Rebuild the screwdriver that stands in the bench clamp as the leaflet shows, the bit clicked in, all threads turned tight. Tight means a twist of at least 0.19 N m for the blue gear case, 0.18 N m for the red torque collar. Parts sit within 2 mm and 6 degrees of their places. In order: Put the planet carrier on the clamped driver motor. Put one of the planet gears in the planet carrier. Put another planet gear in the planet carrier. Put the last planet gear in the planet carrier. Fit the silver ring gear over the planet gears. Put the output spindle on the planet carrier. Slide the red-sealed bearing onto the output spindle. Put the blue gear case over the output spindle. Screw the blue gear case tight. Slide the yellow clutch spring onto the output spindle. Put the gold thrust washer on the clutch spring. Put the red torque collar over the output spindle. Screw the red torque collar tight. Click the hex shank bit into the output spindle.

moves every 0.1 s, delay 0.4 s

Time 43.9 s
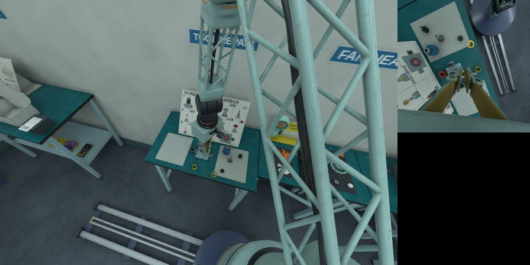C552 R507679363499600500427500431010e516481337

R501511506
R500514502
R500510500
R500505500
hold
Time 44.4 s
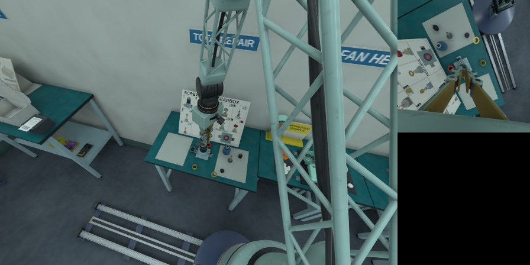C552 R508673372500600499426499433010e520478334

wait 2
R499501500
R499502500
R500504501
R500504501
R500503500
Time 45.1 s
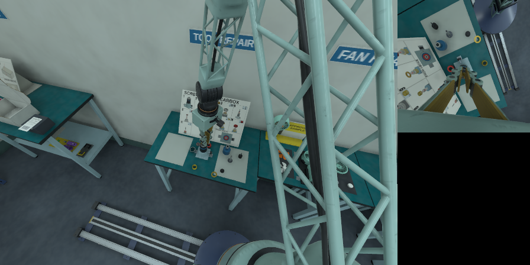C552 R508676372500600500426500433010e519480336

hold
R500501500
hold
hold
hold
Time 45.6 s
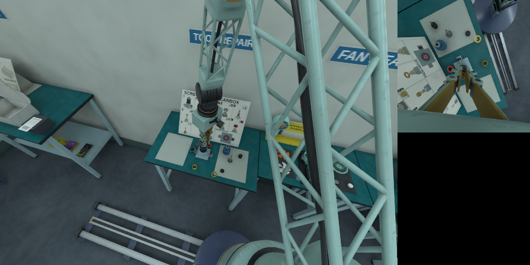C552 R508677372500600499426500433010e519481337

R500501500
R500504500
R500506500
R500507500
R500506500
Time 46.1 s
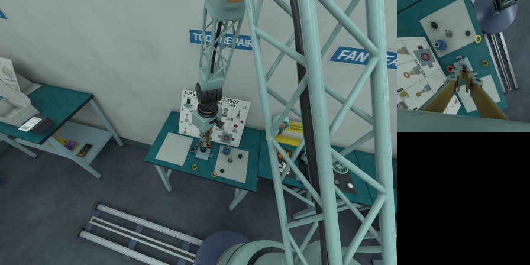C552 R508678372500600500426500433010e519481338

hold
hold
R500500500500500500510
hold
R500499500
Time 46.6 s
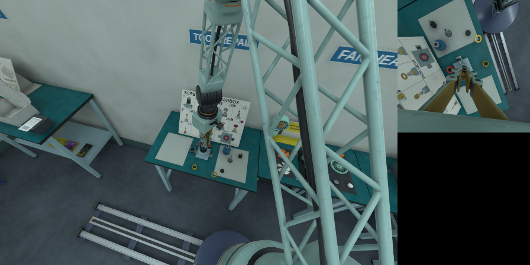C552 R508680372500600500426500433010e518483339

hold
hold
hold
R500495500
R499489500
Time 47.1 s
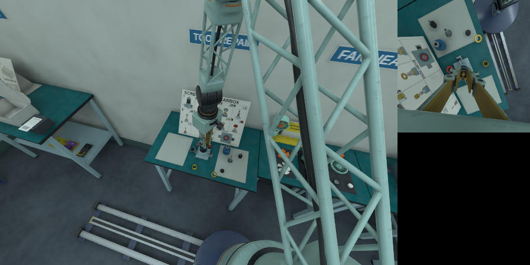C552 R508680372500600500426500433020e518483339

R498483501500499500500
R495482502499497499534
R488487505498493497500
R481495507497490495500
R475505510496487494500
R472510511496485493500
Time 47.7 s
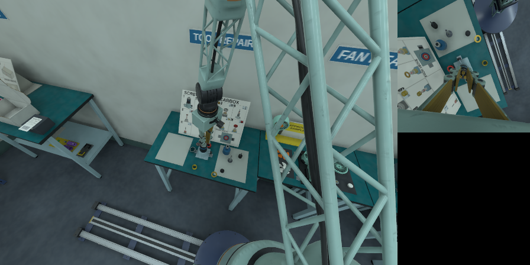C552 R508675373500600500426500432020e519478335

R471512512496484493500
R472514511497484494500
R477518510498487495500
R482523507499490496500
R488531505499493498500
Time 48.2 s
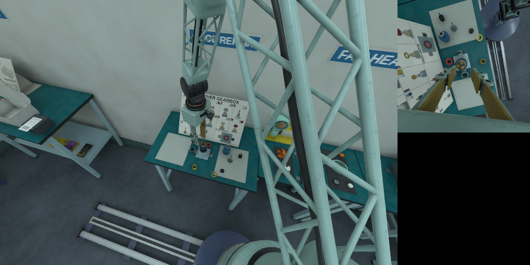C552 R498674376508600496440502420054e509482335

R493536503500496499500
R498539501
R500539500
R501531499
R501520499
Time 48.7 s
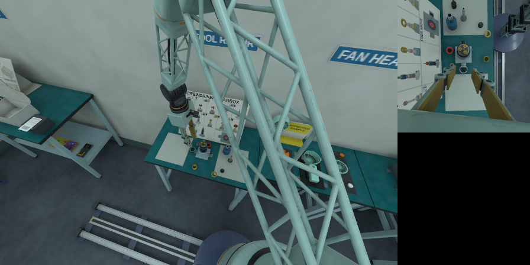C552 R487685381519598493459501409054e495495342

R500508499
R500503500
hold
hold
R501503500
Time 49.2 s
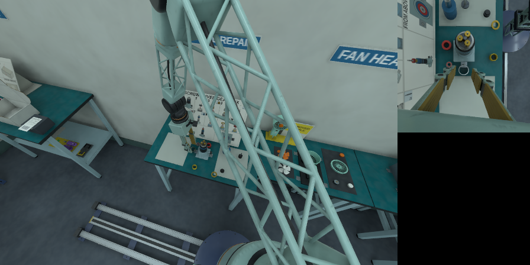C552 R487702381519598493460502408054e489509350

R502507499
R502512499
R503513499
R502511500
R502507500
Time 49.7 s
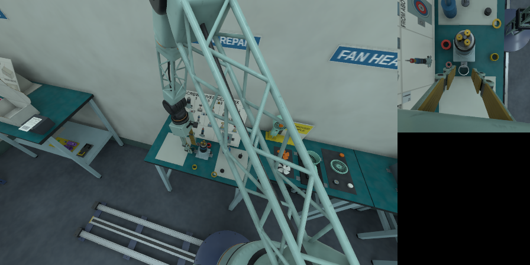C552 R487703381519598494460502408054e489509350

hold
hold
hold
R500500500500500500471
hold
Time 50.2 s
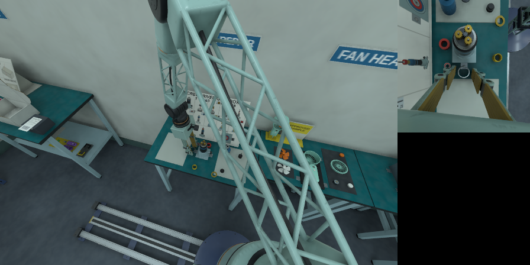C552 R488708381519598494460502408054e489513353

hold
hold
hold
hold
hold
hold
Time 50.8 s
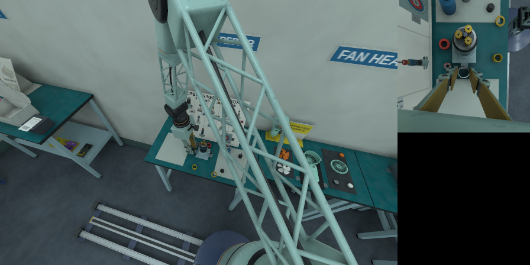C552 R488708381519598494460502408037e489513353

R500491500
R500480500
R500466500
R500458500
R500454500
R501456499499499500500
R503463499498495500500
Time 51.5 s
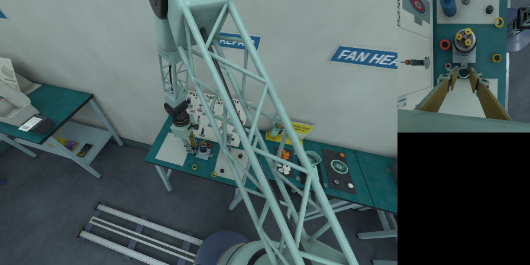C552 R488705381519598494460502408037e490510351

R506470498498492501500
R508480499499487502500
R510487497499484503500
R511491497499482503500
R512491497498481503500
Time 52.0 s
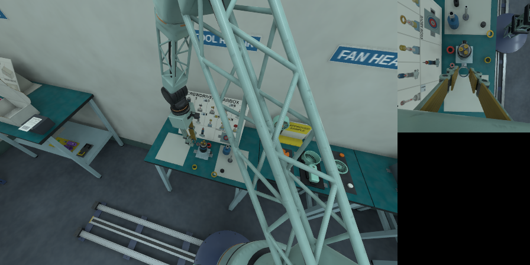C552 R488683380518598495463502407037e496493340

R512491496498481504500
R512492496499481504500
R512492496499481504500
R512491497499481504500
R512492497498482504500
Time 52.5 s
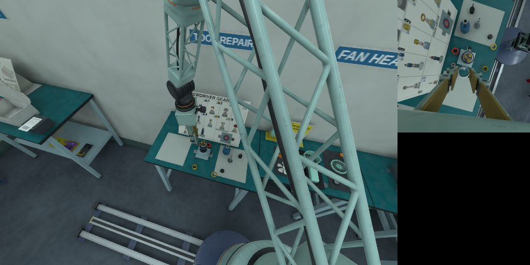C552 R493676379514599498491499400037e503485336

R512492497499482504500
R512492496499481503500
R512493496499482503500
R509498497499485503500
R508503498499488503500
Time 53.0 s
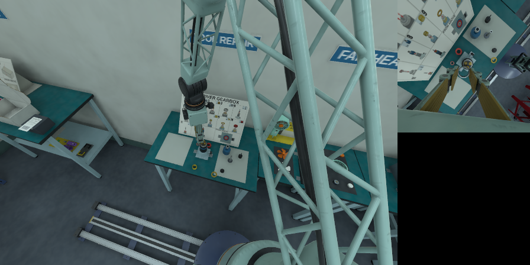C552 R500671377506600500528498404037e513478332

R505511498499492502500
R503516499499496501500
R501517500500498500500
R500512500
R500505500
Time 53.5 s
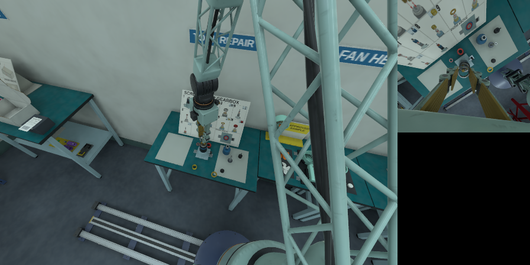C552 R505669376501600500552500415037e518476332

hold
hold
hold
R499501500
R499503500
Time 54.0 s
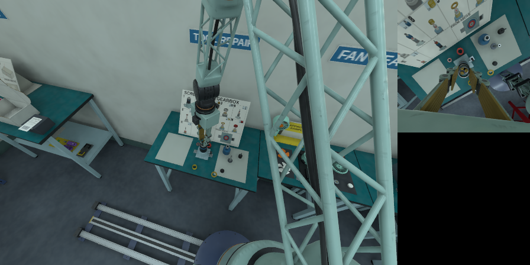C552 R505676375500600500556500417037e518480337

R500505500
R500506500
R500504500
R500502500
hold
hold
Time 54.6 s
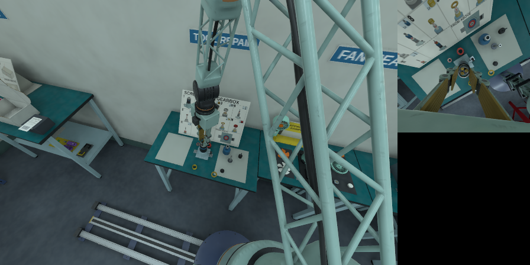C552 R505677376500600500556500417037e518481338

R500501500
R500503500
R500505500
R500505500
R501504500
R501503500
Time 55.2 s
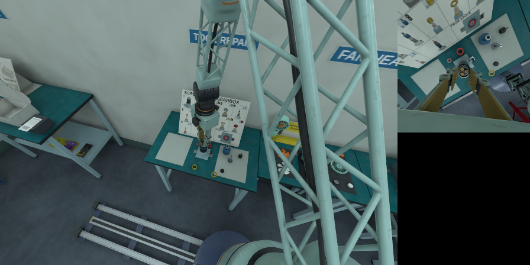C552 R505678376500600500556500417037e517482339

hold
hold
R500502500500500500511
hold
hold
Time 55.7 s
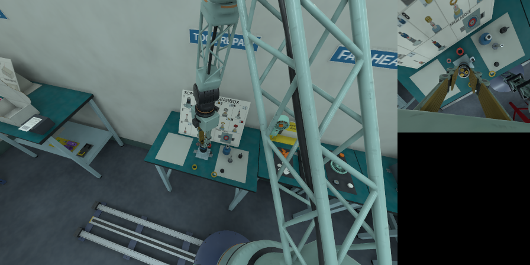C552 R506680376500600500556500417037e517484340

R500500500
hold
hold
hold
R500491500
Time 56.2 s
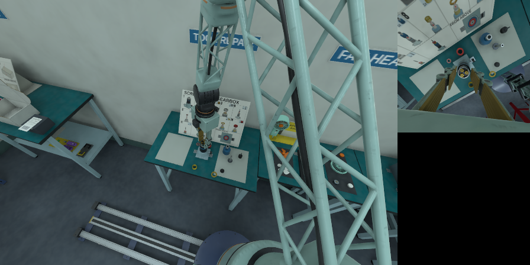C552 R506681375500600500556500417048e517484340

R500482500
R503473499500501500500
R507472497500502500479
R517483495499504500500
R527497491499506500500
R537515489499509500500
R542523486500510500500
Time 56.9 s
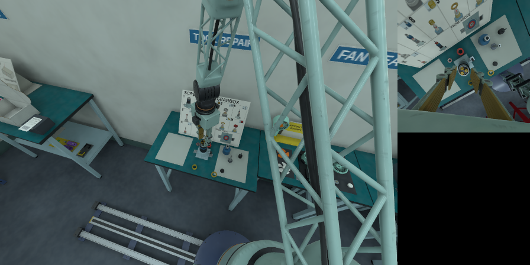C552 R506673375500600501555500416048e520477333

R545527485500511499500
R545527486500511499500
R544526486500510499500
R542525486500510499500
R535522488500509499500
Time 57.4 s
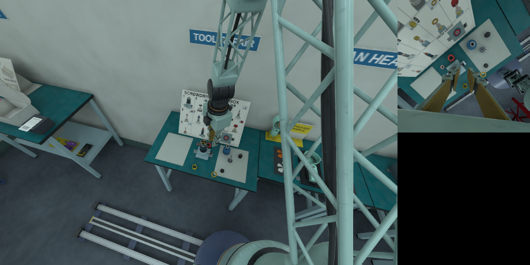C552 R520675371499600500545501411027e529477337

R527517490499507499500
R516512495
R508507498500502500500
R502503499
R501502500500500500500
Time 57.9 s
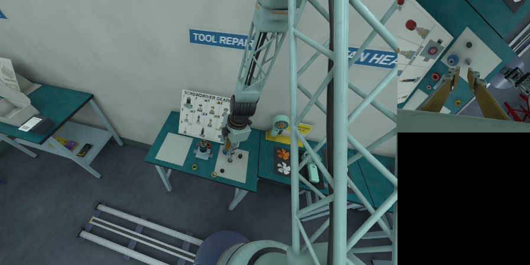C552 R543689363500600501526501404027e546488349

hold
hold
R499499500
hold
hold
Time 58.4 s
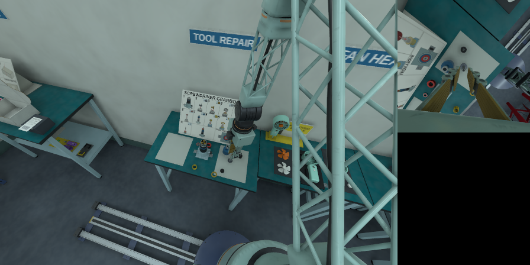C552 R547692362500600500524500403027e547490351

hold
R500506500
R500512500
R500518500
R500520500
R500517500
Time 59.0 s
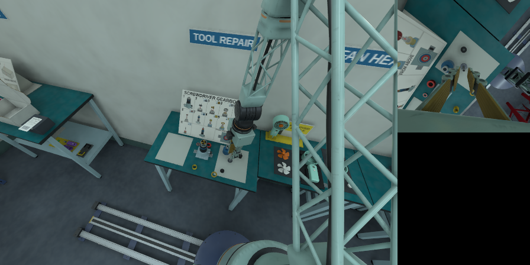C552 R547692362500600500524500403027e547490351

R500512500
hold
hold
hold
R500500500500500500473
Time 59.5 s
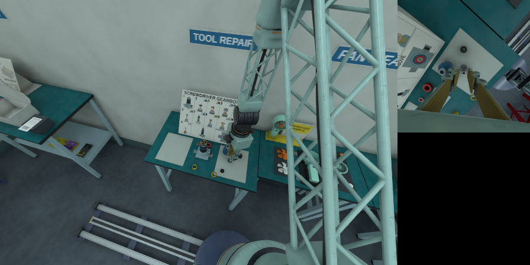C552 R547700362500600500524500403027e547497357

hold
hold
hold
hold
hold
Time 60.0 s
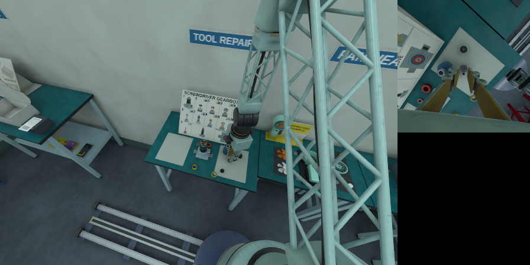C552 R547701362500600500524500403021e547499358

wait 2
R500496500
R500491500
R498485501500498500500
R494481502500496500500
R488479503500491500500
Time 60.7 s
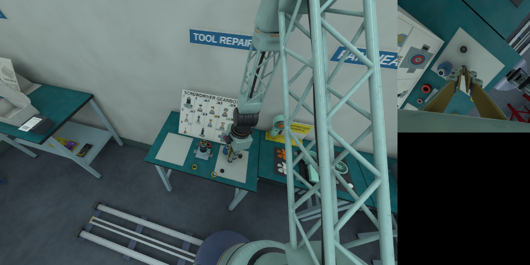C552 R547701362500600500524500403010e547499358

R482478505500487500500
R477478507499483500500
R475478508499482500500
R474478509500481500500
R474478509500481501500
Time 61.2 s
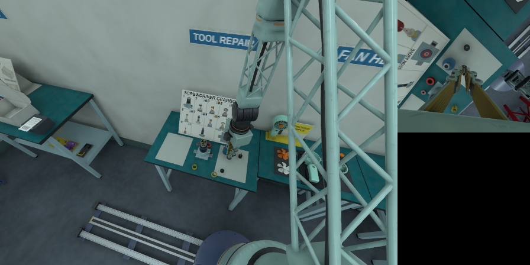C552 R543692363500600501533501406010e545491352

R473478508500481501500
R473478509500481501500
R473478508500481501500
R474478508500481501500
R474478508500481501500
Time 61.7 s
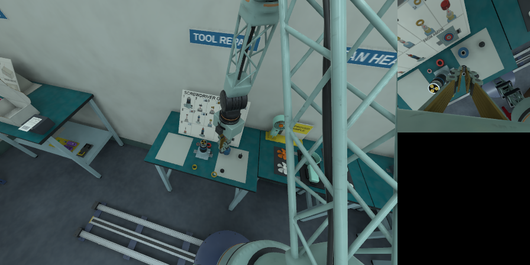C552 R531681368500600500562500421010e535482343

R474478509500481500500
R474478509499481500500
R475481508499482501500
R479488507500485501500
R484496505500488501500
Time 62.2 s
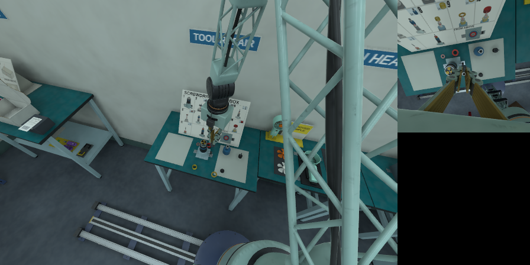C552 R515668372501600500587500450010e526473331

R490506504500492501500
R495514502500496501500
R498515501
R500511500
R500505499
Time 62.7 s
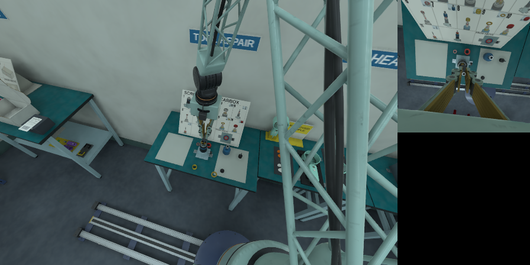C552 R506663375501600499596499473010e521472328

hold
hold
hold
R501501501
R501502501
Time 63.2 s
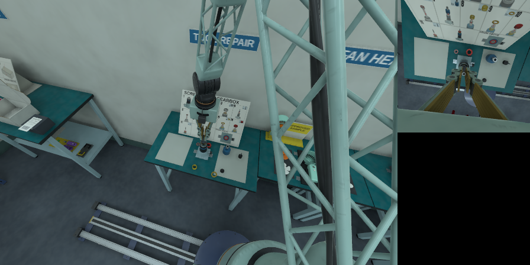C552 R505668375500600500597500474010e520475331

R500505500
R500506500
R500504500
hold
hold
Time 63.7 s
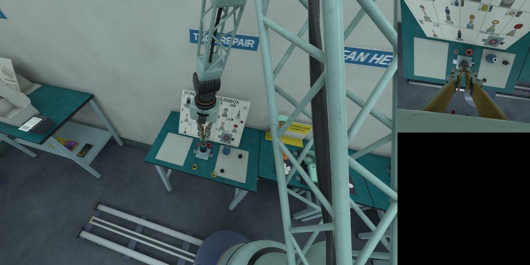C552 R505669376500600500597500474010e520475332

R500501500500500500512
hold
hold
hold
hold
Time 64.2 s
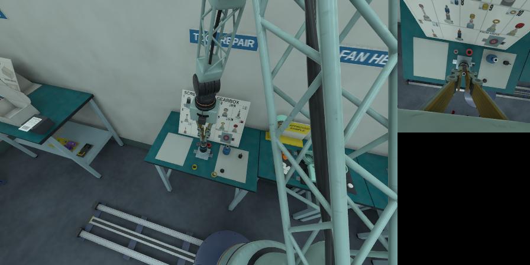C552 R505670376500600500597500474010e519476333

hold
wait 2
R500492500
R500482500
R500469500
R499466502500499500516
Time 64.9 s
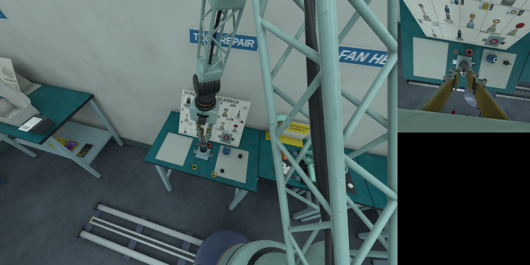C552 R505670375500600500597500474022e519476333

R496476509500496500500
R492493515499494500500
R488515524499491500500
R486530529499488500500
R486539529500488500500
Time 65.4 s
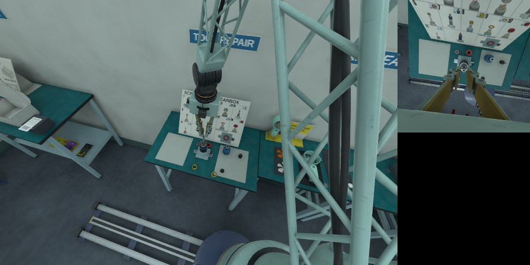C552 R505658376500600501597500475024e522470325

R488542525501490500500
R491543516502493500500
R494545510502496501500
R498546504
R500546502
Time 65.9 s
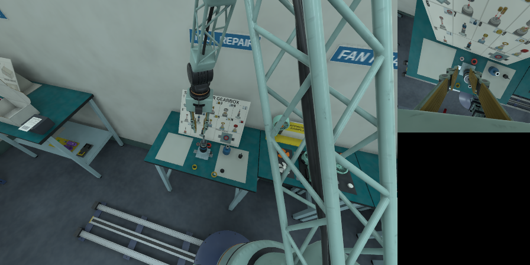C552 R499669388500600498600499493038e517479335

R500545500
R499543500
R500533499
R500523499
R500510499
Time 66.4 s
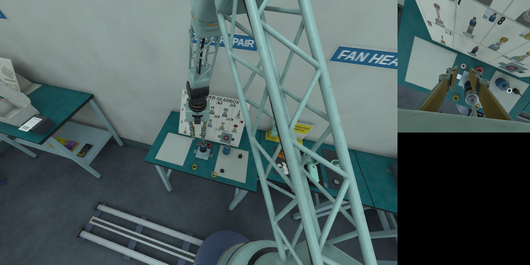C552 R497694392500600498600500498038e511500352

R500503500
hold
hold
R500506500
R500511500
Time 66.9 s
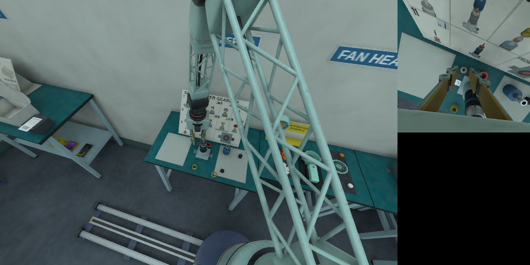C552 R497705392500600499600500498038e509508358

R500513500
R500509500
R500504500
hold
hold
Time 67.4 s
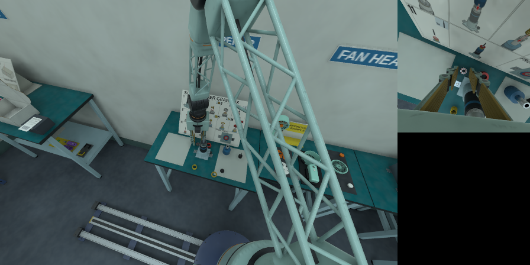C552 R497708392500600499600500498038e509511359

R500500500500500500462
hold
hold
hold
hold
hold
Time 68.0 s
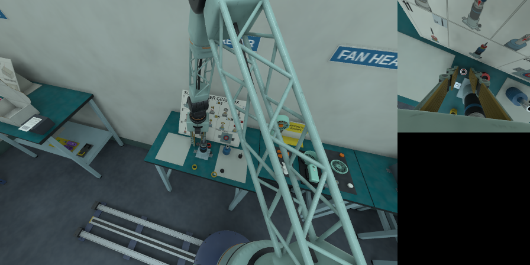C552 R497709392500600500600500498037e508512360

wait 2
R500491500
R500480500
R500466500
R500459500
R500454500
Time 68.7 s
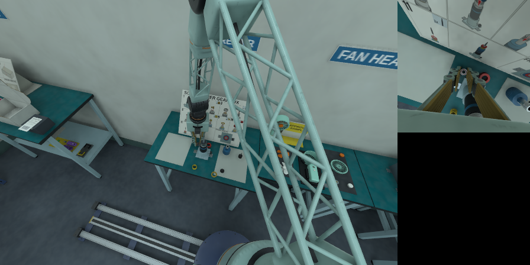C552 R497709392500600500600500498020e508512360

R500453499
R500454499
R501454497
R504456491
R508457483
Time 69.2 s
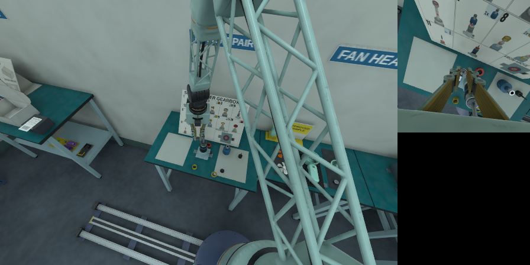C552 R497690392499600501600501498020e511498351

R513460475
R516463469
R514473471
R511484476498500499500
R508500485
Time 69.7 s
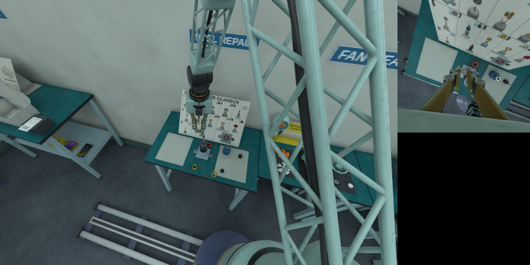C552 R500665386499600501600501498020e518476332

R505511493
R502515497
R500512499
R500505499
hold
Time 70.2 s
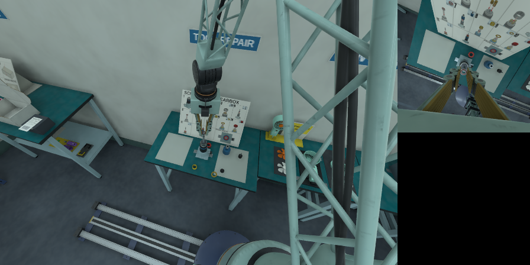C552 R505658376500600501600500498020e522468324

hold
R500500500
hold
R500501500
R500502501
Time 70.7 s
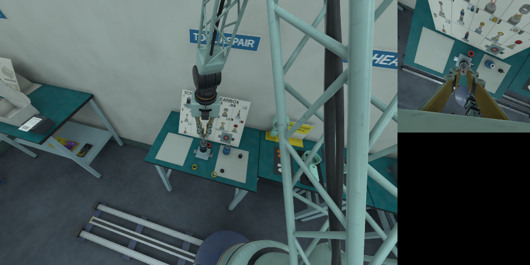C552 R505662375500600500600500498020e521471327

R500504501
R500505500
hold
hold
hold
